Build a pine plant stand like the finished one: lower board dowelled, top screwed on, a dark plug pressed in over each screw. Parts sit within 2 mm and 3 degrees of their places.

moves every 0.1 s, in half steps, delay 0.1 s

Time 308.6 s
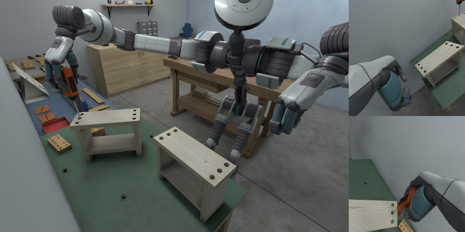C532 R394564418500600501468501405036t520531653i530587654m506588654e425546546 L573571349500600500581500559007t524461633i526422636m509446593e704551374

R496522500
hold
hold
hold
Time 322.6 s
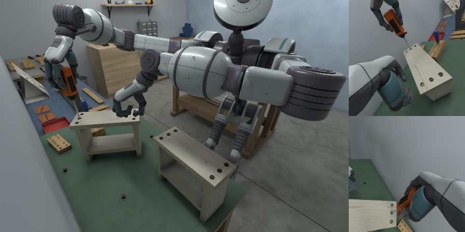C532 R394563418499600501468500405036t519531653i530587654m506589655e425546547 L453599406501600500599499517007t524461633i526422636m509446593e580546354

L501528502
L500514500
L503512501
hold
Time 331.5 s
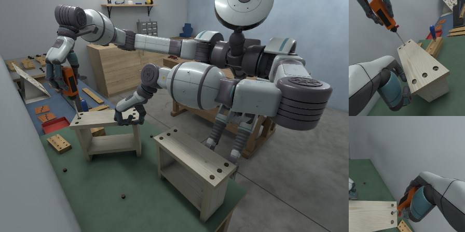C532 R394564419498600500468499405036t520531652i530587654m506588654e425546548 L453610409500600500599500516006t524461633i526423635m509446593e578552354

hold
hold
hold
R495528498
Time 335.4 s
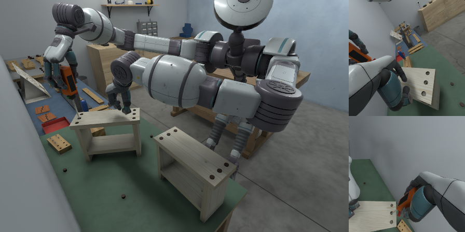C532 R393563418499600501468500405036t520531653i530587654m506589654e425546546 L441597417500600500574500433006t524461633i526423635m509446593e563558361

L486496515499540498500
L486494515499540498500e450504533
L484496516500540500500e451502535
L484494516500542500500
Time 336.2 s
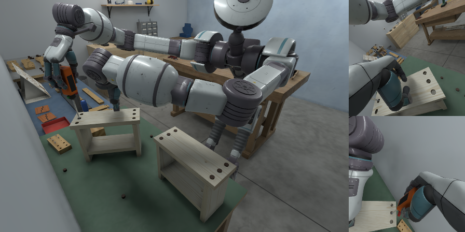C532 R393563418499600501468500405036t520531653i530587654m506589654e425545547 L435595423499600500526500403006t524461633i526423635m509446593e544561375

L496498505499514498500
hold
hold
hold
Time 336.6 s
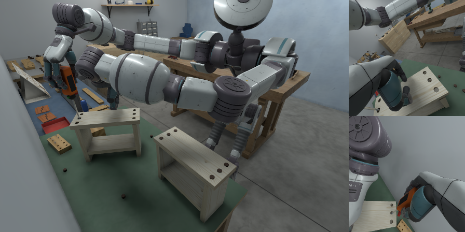C532 R393563418499600501468500405036t520531653i530587654m506589654e425545547 L434595424500600500517500401006t524461633i526423635m509446593e541561378

hold
Li500500501
Lt500504505i499494507m500500505
Lt500518516i498479517m499497523
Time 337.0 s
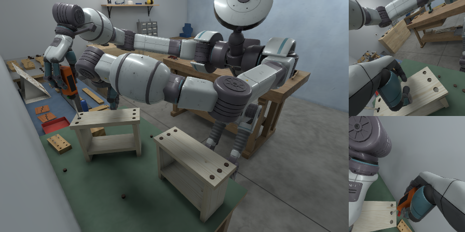C532 R393563418499600501468500405036t520531653i530587654m506589654e425545547 L434595424500600500517500402008t524462634i526421638m509446594e542561378

Lt499536520i500460518m497472550
Lt501544513i503461510m497433553
Lt499533503i506472500m499437533
Lt498517498m500457509
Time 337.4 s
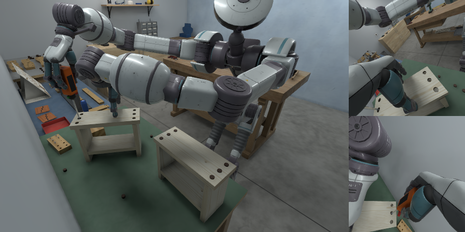C532 R393563418499600501468500405036t520531653i530587654m506589654e425545547 L434595424500600500517500402107t524508654i528374655m505389655e542561378

Li502496499m500481499
Lm500491499
hold
L500500500
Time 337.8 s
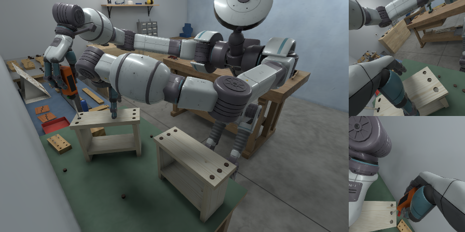C532 R393563418499600501468500405036t520531653i530587654m506589654e425545547 L434595424500600500517500402120t522514652i530370654m506370654e542561378

L500504500
L499510498
L500516496e497502499
L500522496500502500500e502504499
L501528497
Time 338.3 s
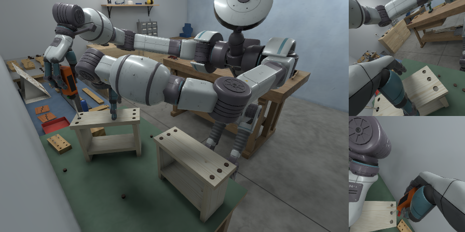C532 R393563418499600501468500405036t520531653i530587654m506589654e425546547 L434597424500600500517500401120t522514652i530370654m506370654e542562378

L499532498
L500532500
L500526500
L500518500
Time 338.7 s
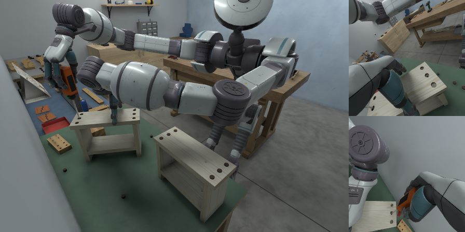C532 R393563418499600501468500405036t520531653i530587654m506589654e425545547 L434604424500600500516500401120t522514652i530370654m506370654e542566378

L500510500
L500506500
hold
hold
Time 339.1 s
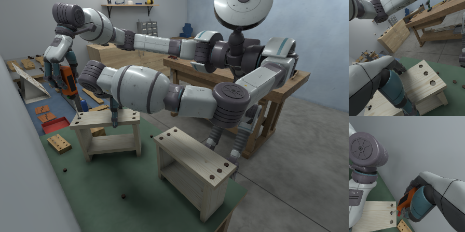C532 R393563418499600501468500405036t520531653i530587654m506589654e425545547 L434606423500600500516500401120t522514652i530370654m506370654e542567378

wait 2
Lt499492501i500503501m500503500
Lt499491501i500505501m500505500
Lt500492501m500505500
Lt500494500i500499500m500505500
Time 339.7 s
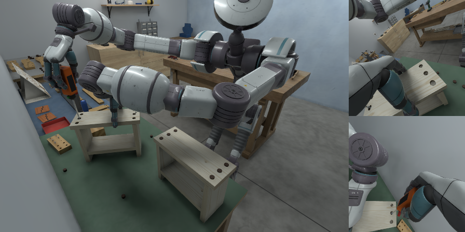C532 R393563418499600501468500405036t520531653i530587654m506589654e425545547 L434606423500600500516500401112t521506653i530374655m506374654e542567378

Lt500499500m500505500
Lt500497501i500504501m500501500
Lt500493502i500507502m500502501
Lt500488502i500508502m500503501
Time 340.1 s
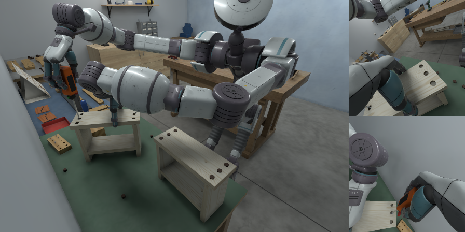C532 R393563418499600501468500405036t520531653i530587654m506589654e425545547 L434606423500600500516500401111t521505653i530374655m506375654e542567378

hold
hold
Lt500490501
Lm500504500
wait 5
R500498500
R500500500
R498500501
R498502501
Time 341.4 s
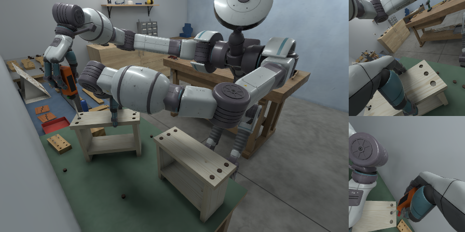C532 R393563418499600501468500405036t520531653i530587654m506589654e425546547 L434606423500600500516500401109t521504653i530375655m506376655e542567378

R500502500
R501502502
R501502502
R500504500
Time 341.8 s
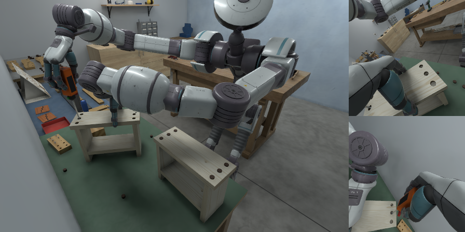C532 R393563419499600501468500405036t520531653i530587654m506589654e425546547 L434606423500600500516500401109t521504653i530375655m506376655e542567378

hold
R500506500
hold
hold
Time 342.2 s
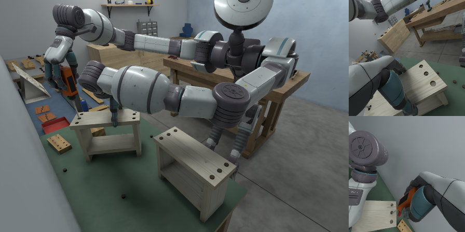C532 R393563419499600500468500405036t520531653i530587654m506589654e425546547 L434606423500600500516500401109t521504653i530375655m506376655e542567378

hold
hold
hold
hold
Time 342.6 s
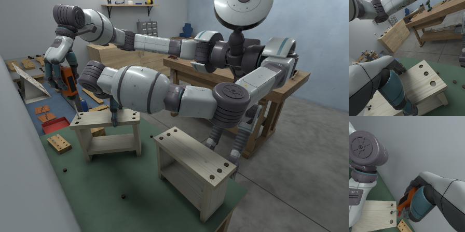C532 R393563419499600500468500405036t520531653i530587654m506589654e425546547 L434606423500600500517500401109t521504653i530375655m506376655e542567378

hold
hold
hold
hold
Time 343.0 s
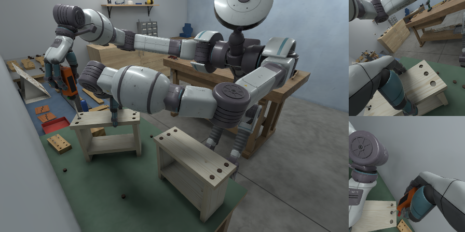C532 R393563419499600500468500405036t520531653i530587654m506589654e425546547 L434606423500600500517500401109t521504653i530375655m506376655e542567378

hold
hold
hold
hold
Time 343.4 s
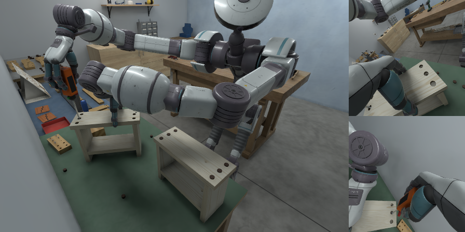C532 R393563419499600500468500405036t520531653i530587654m506589654e425546547 L434606423500600500517500401109t521504653i530375655m506376655e542567378

hold
hold
Lt502490502i499505501
hold
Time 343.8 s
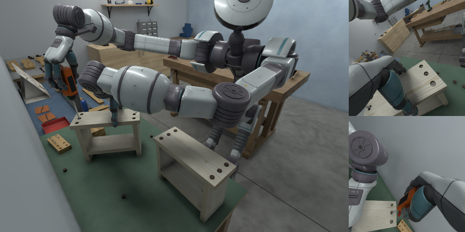C532 R393563419499600500468500405036t520531653i530587654m506589654e425546547 L434606423500600500517500401109t521504653i530375655m506376655e542567378

hold
hold
hold
hold
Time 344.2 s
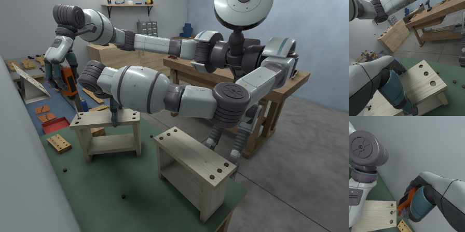C532 R393563419499600500468500405036t520531653i530587654m506589654e425546547 L434606423500600500516500401109t521504654i529375655m506376655e542567378

hold
hold
hold
hold
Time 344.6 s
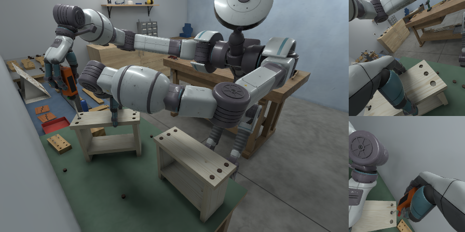C532 R393563419499600500468500405036t520531653i530587654m506589654e425546547 L434606423500600500516500401109t521504654i529375655m506376655e542567378

hold
hold
hold
hold
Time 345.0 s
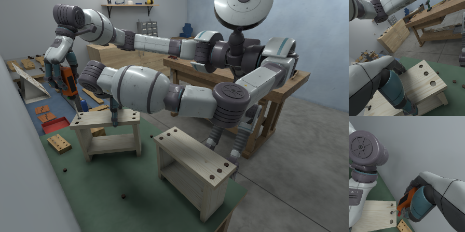C532 R393563419499600500468500405036t520531653i530587654m506589654e425546547 L434606423500600500516500401109t521504654i529375655m506376655e542567378

hold
Lt500489501i501505501
hold
hold
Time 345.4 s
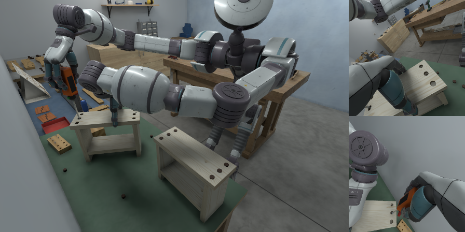C532 R393563419499600500468500405036t520531653i530587654m506589654e425546547 L434606423500600500516500401109t521504653i530375655m506376655e542567378

hold
hold
hold
hold
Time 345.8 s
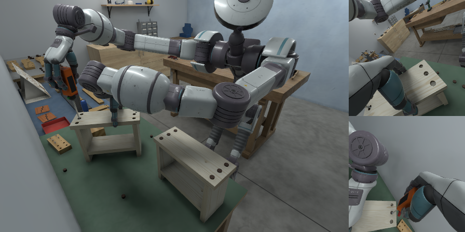C532 R393563419499600500468500405036t520531653i530587654m506589654e425546547 L434606423500600500517500401109t521504653i530375655m506375655e542567378

hold
hold
hold
hold
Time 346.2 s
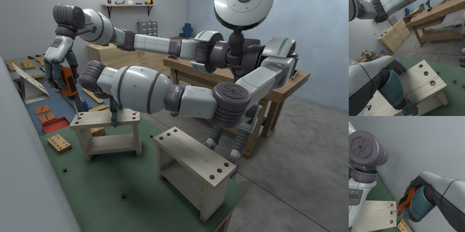C532 R393563419499600500468500405036t520531653i530587654m506589654e425546547 L434606423500600500517500401109t521504653i530375655m506375655e542567378

hold
R500504500
R500502500
hold
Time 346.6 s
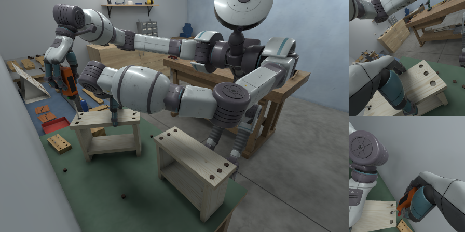C532 R393563419499600500468500405036t520531653i530587654m506589654e425546547 L434606423500600500517500401109t521504653i530375655m506375655e542567378

R500500500
R502500499
hold
R503500498
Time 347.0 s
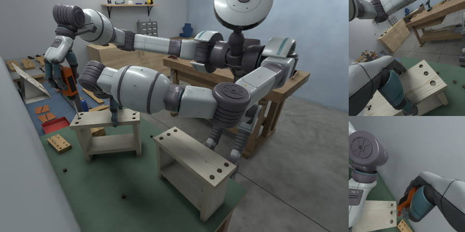C532 R394563418499600501468500405036t520531653i530587654m506589654e425546547 L434606423500600500517500401109t521504653i530375655m506375655e542567378

hold
hold
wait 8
R498498501
hold
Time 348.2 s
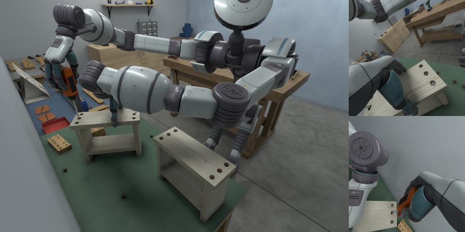C532 R394563418499600501468500405036t520531653i530587654m506589654e425546547 L434606423500600500517500401109t521504653i530375655m506375655e542567378

R498496501
R498496501
R498494501
R501494502
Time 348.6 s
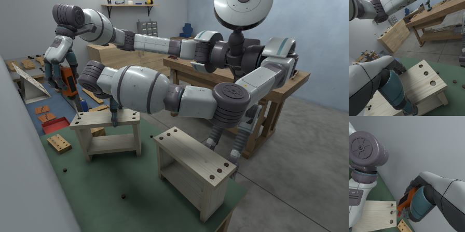C532 R393563418499600501468500405036t520531653i530587654m506589654e425546547 L434606423500600500517500401109t521504653i530375655m506375655e542567378

R503492501
L503500501
R502494499t503522495m500490497
R503496498
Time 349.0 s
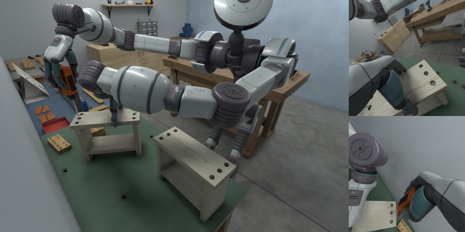C532 R393562419499600501468500405036t520531653i530587654m506589654e425546547 L434606423500600500517500401109t521504653i530375655m506375654e542567378

hold
R502496499
R502496499
Lt501491501i499506501
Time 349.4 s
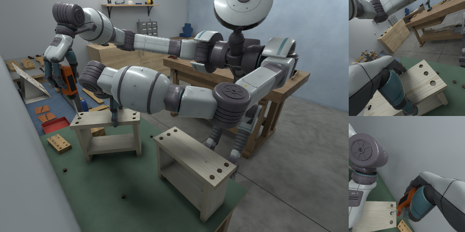C532 R394562418499600501468500405036t520531653i530587654m506588654e425545546 L434606423500600500516500401109t521504653i530375655m506375654e542567378

hold
hold
hold
hold
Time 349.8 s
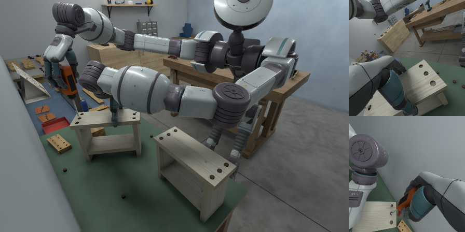C532 R394562418499600501468500405036t520531653i530587654m506588654e425545546 L434606423500600500516500401108t521504653i530376654m506376654e542567378

hold
hold
L499498498
hold
hold
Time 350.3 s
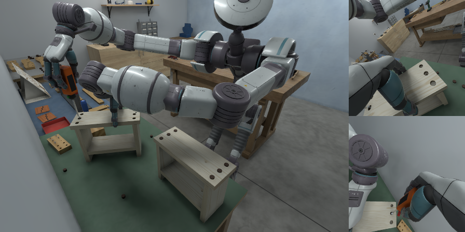C532 R394562418499600501468500405036t520531653i530587654m506588654e425545546 L434606423500600500516500401108t521504653i530376654m506376654e542567378

hold
L502498499
hold
hold
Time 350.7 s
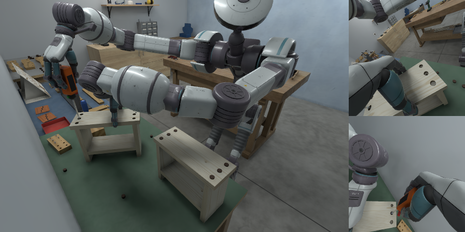C532 R394562418499600501468500405036t520531653i530587654m506588654e425545546 L434606423500600500516500401108t521504653i530376654m506376654e542567378

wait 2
R501498502
R499500503t501522494i500488498
hold
R501500502
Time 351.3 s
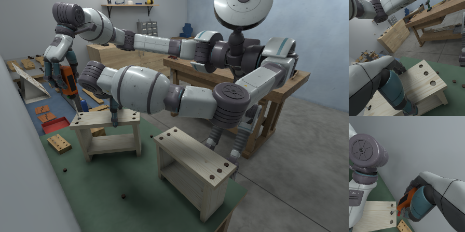C532 R394562418499600501468500405036t520531653i530587654m506588654e425546546 L434606423500600500516500401108t521504653i530376654m506376654e542567378

R501500502
R500502500
R500502500
hold
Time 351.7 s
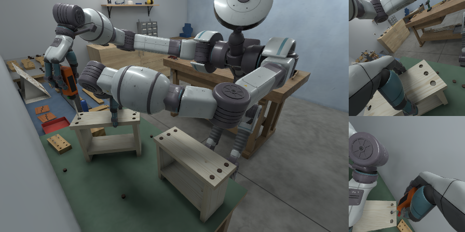C532 R394563418499600501468500405036t520531653i530587655m506588654e425546547 L434606423500600500516500401108t522504653i530376654m506376654e542567378

R503500501
R503500501
hold
R500500500
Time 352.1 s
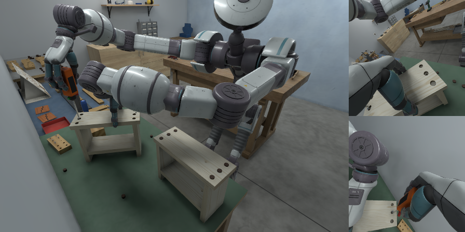C532 R394564419499600501468500405036t520531653i530587655m506588654e425546547 L434606423500600500516500401108t522504653i530376654m506376654e542567378

Re502494503
R502500499 Lt499490502
R503500501
hold
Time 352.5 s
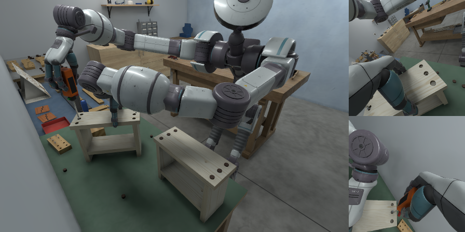C532 R394564418499600501468500405036t520531653i530587655m506588654e425546547 L434606423500600500516500401109t521504653i530376654m506376654e542567378

hold
R500500500
hold
hold
